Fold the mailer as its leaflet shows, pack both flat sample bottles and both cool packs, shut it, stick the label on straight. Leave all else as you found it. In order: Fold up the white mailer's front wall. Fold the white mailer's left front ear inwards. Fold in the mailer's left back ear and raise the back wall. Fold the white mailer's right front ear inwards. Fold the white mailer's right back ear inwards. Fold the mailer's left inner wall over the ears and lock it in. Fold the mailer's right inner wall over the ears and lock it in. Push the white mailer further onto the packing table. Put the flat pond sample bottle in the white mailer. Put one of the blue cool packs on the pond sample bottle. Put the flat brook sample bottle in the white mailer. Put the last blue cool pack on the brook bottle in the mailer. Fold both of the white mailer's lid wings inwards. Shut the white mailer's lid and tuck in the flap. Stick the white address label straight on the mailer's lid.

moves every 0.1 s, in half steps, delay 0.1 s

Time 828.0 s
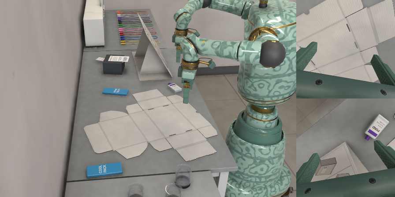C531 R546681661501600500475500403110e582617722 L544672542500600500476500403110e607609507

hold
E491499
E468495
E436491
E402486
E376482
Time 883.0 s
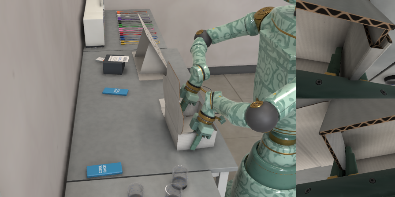C531 R540711568463593494519501402003e572647641 L547713509466593488519495402020e587635451

L500534500486492502500
L498534500
L498534500
R496502502500500500500 L496502500500500500500
hold
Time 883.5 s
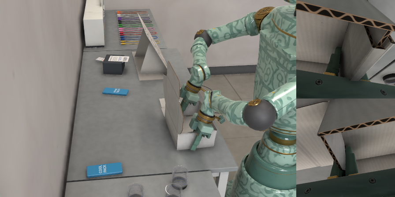C531 R540711568463593494519501402003e572647641 L547713509468594486519492402019e585635453

R498502500
hold
L502504500
L502510502496498502500
L504518504492494504500
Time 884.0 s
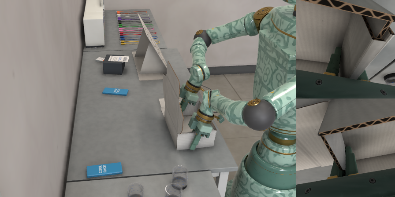C531 R540711569463593494518501402003e572647642 L546713509468594486519492402019e585635453

L506526504492494504500
L506532504494496502500
L506534504
L506534504
hold
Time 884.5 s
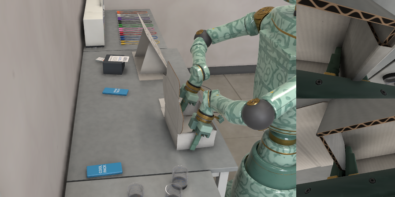C531 R540711569463593494518501402003e572647641 L546713509467593484521491403019e585635454

R498502500500500500500 L498500500500500500500
hold
hold
hold
hold
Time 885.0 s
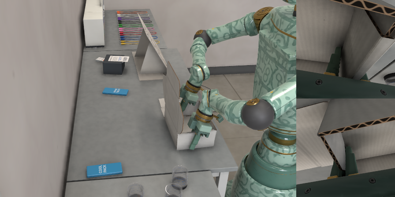C531 R540711569463593494518501402003e572647642 L546713510468594485520491402019e585635454

R500502502500500500515
hold
R498500500 L502504500498500502497
R512468502500500494500 L502500500504500504500
R532420505500500482500 L504492498514500508500
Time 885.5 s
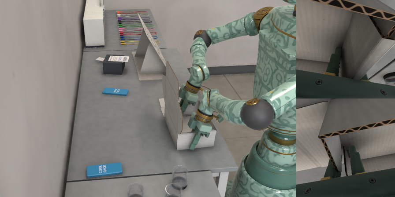C531 R540711569464593494518501402018e572647642 L546713510468593485520491402017e585635454

R531400527499498476500 L504488496514500508500
R512410556499498472482 L502492496508502504500
R488440586497500470500
R469468607497500470500 L500500502500500500484
R465488619497500472500
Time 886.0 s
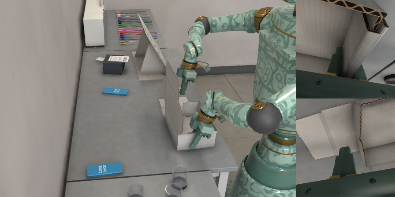C531 R542690583486599492518494402000e572633653 L546711509464593492520499402009e588635449

R469498623499500474500
R483504593500500482500
R493502542500500492500
hold
hold
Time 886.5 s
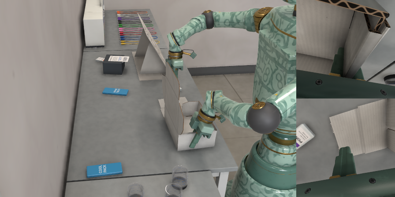C531 R537690604502599490517490402000e581629665 L546711509464593492520499402009e588635449

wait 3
L500502498
R502500498
hold
hold
R500504506498500500500
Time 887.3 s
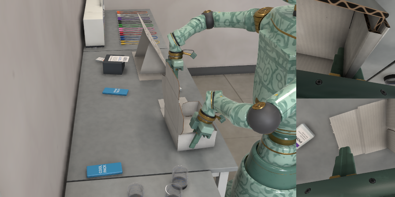C531 R537690604502600490517490402000e581629665 L546711509464593492520499402009e588635449

R493534536488498498500 L502502498506500502500
R488566564476496495500 L502500498512500504500
R491582550468496495500 L502498498516500504500
R498580514464498495500 L500496498516500504500
R504562484464500493500
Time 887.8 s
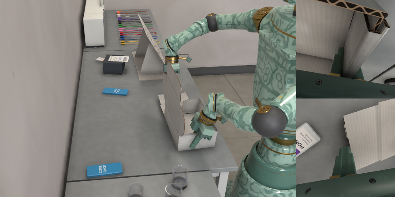C531 R535704613506596472519472406000e588634670 L546711509463593500520508402009e591636445

R507540468464502493500
R507518466464500493500
R507500470464500493500
R507490472464500493500 L500500500496500500500
R509482470462500493500 L500500504490500498500
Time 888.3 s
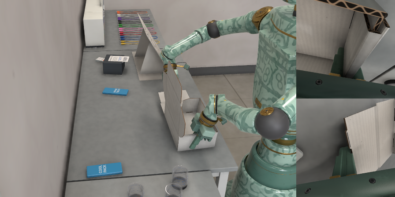C531 R536711606512581443515441421000e591643668 L546711508462593502520510402009e593636443

R509456466466500495500 L500502508486498496500
R509430462472500495500 L500502508488500498500
R511424456484500496500 L500502506494500498500
R511432452494500498520
R511448450
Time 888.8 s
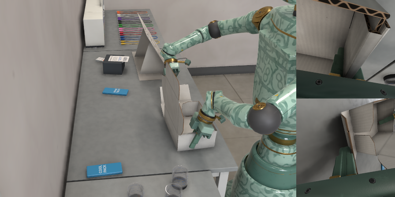C531 R538698598514565425512424436000e592643669 L546711509464593492520499402009e588635449

R511464452500500500540 L502502500
R511478452e486494492
R511486448500498500514e486498488
R512496442e483506480
R512502438500500500503e483512478
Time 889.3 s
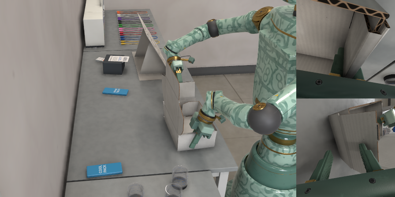C531 R541689583515565425512424436054e589641668 L546711509464593492520500402009e588635449

R514508436502500502500e479512475
R514514438506500502504
R513520446512500502500
R509524456516500504496
R505522472524500505500
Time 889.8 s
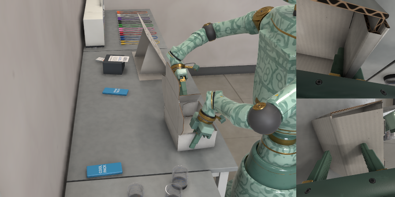C531 R544693567514569429513428432061e583644661 L546711509464593492520499402009e588635449

R504516488534500507496
R504514496544500509500
R502516498550500511496
R498518498552500515500
R494516500551502519495
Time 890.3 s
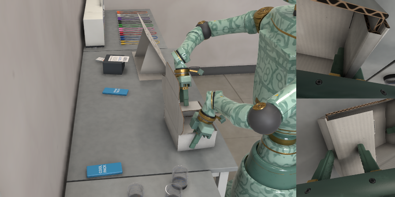C531 R545697564508591459517458411049e574639652 L546711509464593492520499402009e588635449

R488518502547504523500
R484522502543504525495
R482526502537504527500
R480530505529502529493
R480532507521502529495
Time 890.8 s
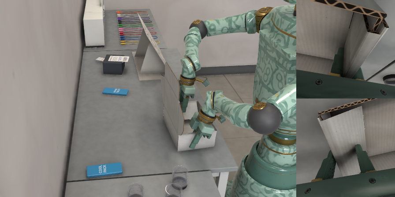C531 R541703565486599496519499402035e565633636 L546711509464593492521499402009e588635449

R480534507513502528500
R480532505503500524500
R484528500497500520500
R490520502496500514500
R496512504498500506465
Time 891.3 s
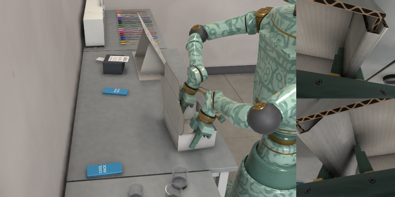C531 R537710565464593502517509402036e565637632 L546711509464593492521499402009e588635449

R498508506496500500500
R498504506494498498500
R498504506490498496500
R500504506486498494500
R500504504484498494500 L500502504
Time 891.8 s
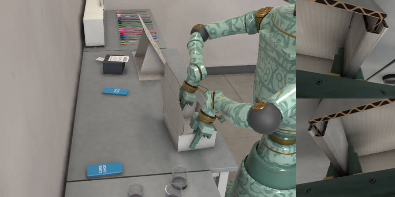C531 R536710567464593492520499402010e567638638 L546711508464593491521499402009e588635449

R500504502484498494500
R500504504496500496500
R500504504512502500500
R502504500510502500500
hold
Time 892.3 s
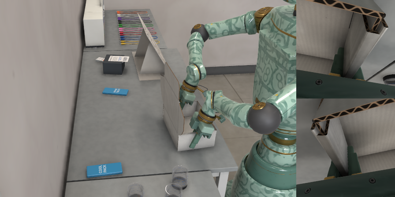C531 R536710567464593493520501402009e567639639 L546711509464593492521499402009e588635449

hold
R500510500502502498497
R502518500506502500500
R502526500506504500500
R502532498508504500505
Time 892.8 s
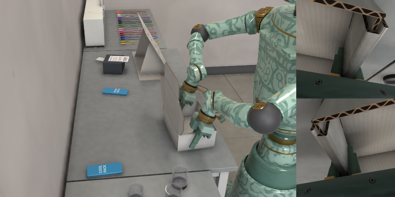C531 R536710567464593494520502402010e567639638 L546711509464593492521499402009e588635449

R502536500510504500500
R500532498510504500505
R502528500510506500500
R500528498510506500510
R502528498510504502505
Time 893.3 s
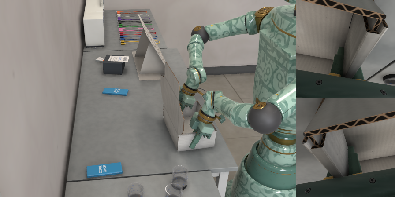C531 R536713567464593497519504402021e567640636 L546711509464593491521499402009e588635449

R500524496510504504500
hold
hold
hold
R500500496492502502508
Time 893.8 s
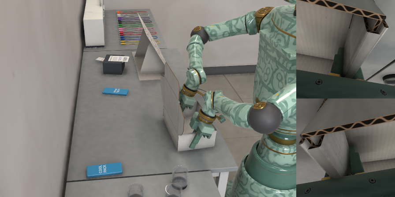C531 R536714568465594500520508402017e566640634 L546711509464593491521499402009e588635449

R494480494484502500500 L496502502
R468476495488502502500 L472500497
R446484489 L446498489
R434494486 L432498484
R436498486 L434498486
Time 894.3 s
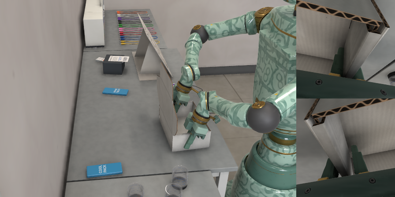C531 R528710565466594493519500402025e566639636 L539711507465593492520499402009e588635450

R460498493e491492480 L460498493
hold
hold
hold
hold
